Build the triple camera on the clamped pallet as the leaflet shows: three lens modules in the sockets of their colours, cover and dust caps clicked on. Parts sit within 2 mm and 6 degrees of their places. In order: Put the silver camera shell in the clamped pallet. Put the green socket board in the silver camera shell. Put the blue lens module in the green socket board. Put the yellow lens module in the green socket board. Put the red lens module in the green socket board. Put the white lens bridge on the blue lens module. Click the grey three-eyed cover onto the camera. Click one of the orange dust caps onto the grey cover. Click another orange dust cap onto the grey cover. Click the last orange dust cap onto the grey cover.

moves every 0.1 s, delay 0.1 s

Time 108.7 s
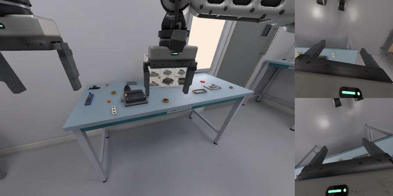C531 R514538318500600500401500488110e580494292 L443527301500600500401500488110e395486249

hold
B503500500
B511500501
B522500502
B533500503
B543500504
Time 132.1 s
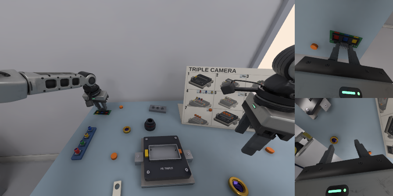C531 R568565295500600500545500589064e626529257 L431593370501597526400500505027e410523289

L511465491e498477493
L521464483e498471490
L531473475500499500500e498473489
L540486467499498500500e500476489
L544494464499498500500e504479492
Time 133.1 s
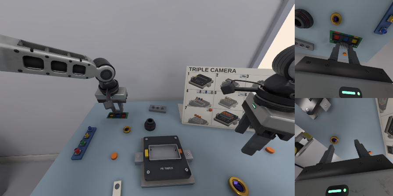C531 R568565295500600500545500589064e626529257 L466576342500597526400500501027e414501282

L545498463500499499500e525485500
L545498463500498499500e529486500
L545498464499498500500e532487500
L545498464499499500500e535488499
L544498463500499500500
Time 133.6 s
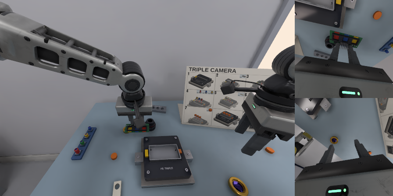C531 R568565295500600500545500589064e626529257 L491575322499597526400500497027e429492282

L544499463500498500500
L541499467
L535501472499499499500
L522507482500499499500
L509511492
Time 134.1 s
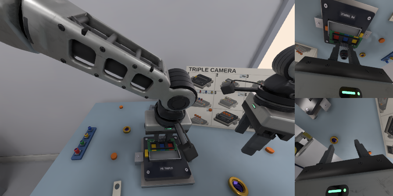C531 R568565295500600500545500589064e626529257 L512575304499597526400500495027e448488280

L502508498
hold
hold
L500500500
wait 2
L499506500499500500500e503500500
L499511499
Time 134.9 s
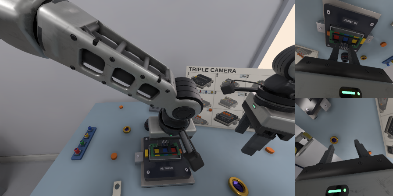C531 R568565295500600500545500589064e626529257 L514578303499597526400500494027e452489281

L500511499
L500509500
L499508500
L500507500
L500504500
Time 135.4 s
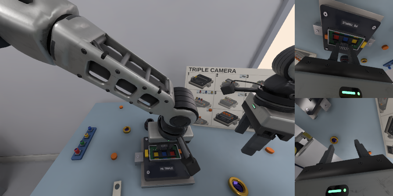C531 R568565295500600500545500589064e626529256 L513583303499597525400500494027e454491282

hold
hold
L500501500500500500511
L500500500
hold
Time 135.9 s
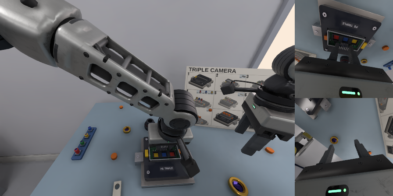C531 R568565295500600500545500589064e626529257 L513584303498597526400500494038e454491282

hold
hold
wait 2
L499488500
L495478502499500500500
L479480507498500500500
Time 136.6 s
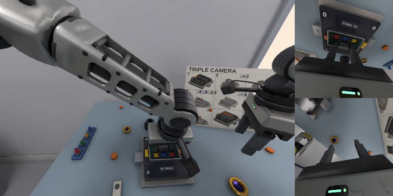C531 R568565295500600500545500589064e626529256 L513582302498597525400500494038e453490281

L462489513496500500488
L451497517495500500500e452502499
L447502519495500500500e451505498
L446503519496500500500e451509497
L445504519495500500500e453512495
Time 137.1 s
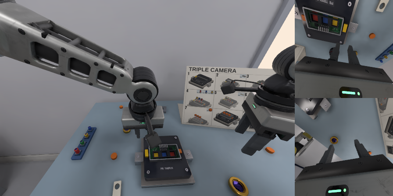C531 R568565295500600500545500589064e626529256 L493576310499598519400500495026e431490281

L445505519495500500500e456514492
L446504519495500500500e460515490
L446504519495500500500e464515489
L446504519495500500500
L446504519496500501500e468523491
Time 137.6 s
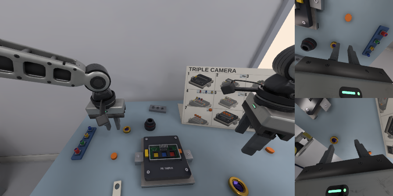C531 R568565295500600500545500589064e626529256 L463578320500600509400501495026e408498276

L446504518496500501500e472524492
L450504517496500500500
L457504515496500500500
L472508510
L487510505499500501500
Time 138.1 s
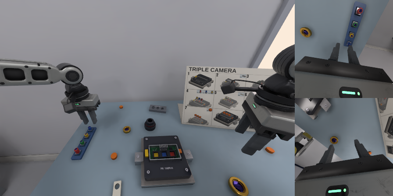C531 R568565295500600500545500589064e626529257 L435581329501600501400501495026e394508272

L496507501
hold
hold
hold
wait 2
L500509501
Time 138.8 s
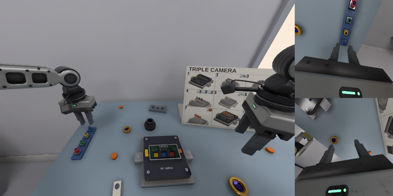C531 R568565295500600500545500589064e626529257 L432584330500600500400500495026e393510272

L500517501
L499520501
L500517500
L500510500
L500504500
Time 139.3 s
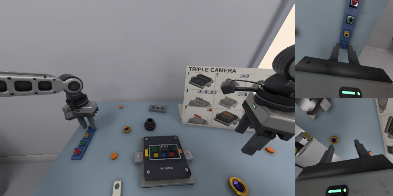C531 R568565295500600500545500589064e626529257 L432591331500600500400500495026e393514274

hold
hold
L500500500500500500474
hold
hold
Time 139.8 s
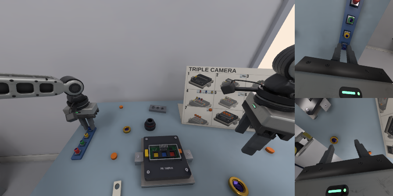C531 R568565295500600500545500589064e626529257 L432592331500600500400500495012e393514274

hold
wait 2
L500487500
L503474499
L516466493
L531467487
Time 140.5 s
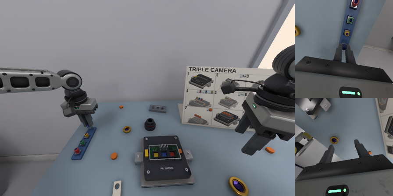C531 R568565295500600500545500589064e626529257 L433585330500600500400500495012e393512273

L545477482e516481505
L553490479e521484510
L556496478e525487513
L557497477e528488514
L557497477e532488515
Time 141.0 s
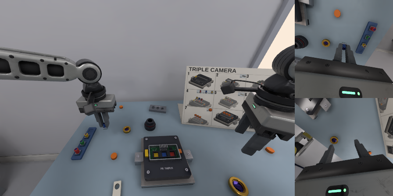C531 R568565295500600500545500589064e626529257 L459576320499600500400499495012e403503276

L556498477e536489514
L556498477e539490513
L557497477e542492512
L557496478e544493510
L556497478e546494507
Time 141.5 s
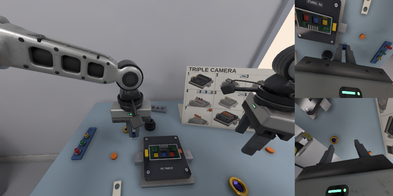C531 R568565295500600500545500589064e626529257 L490575307499600500400499495012e424497284

L552498479e544496504
L545500481500500499500e539499502
L529506488e526502502
L514511495
L504509499
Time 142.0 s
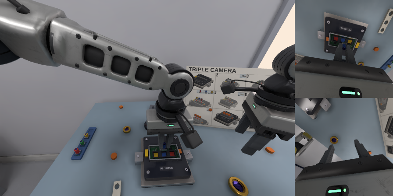C531 R568565295500600500545500589064e625529257 L513576298500600500400500495012e445496286

hold
hold
L500500500
hold
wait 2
L500505500
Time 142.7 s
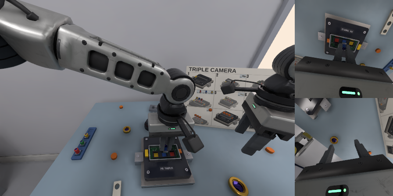C531 R568565295500600500545500589064e626529257 L514577298500600500400500495012e447497287

L500511500
L500512500
L500510500
L500509500
L500507500
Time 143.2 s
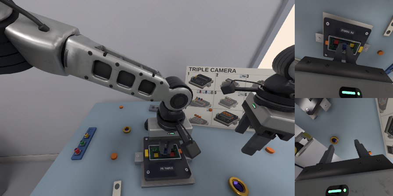C531 R568565295500600500545500589064e626529257 L514582298500600500400500495012e448499288

L500504500
hold
hold
L500500500499500500510
L500500500500500500508
L500499500
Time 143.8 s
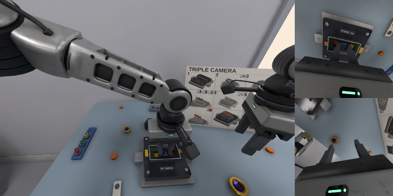C531 R568565295500600500545500589064e626529257 L514583298500600500400500495022e448500289

hold
hold
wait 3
L499489500
L496478501
L481478506e479489494
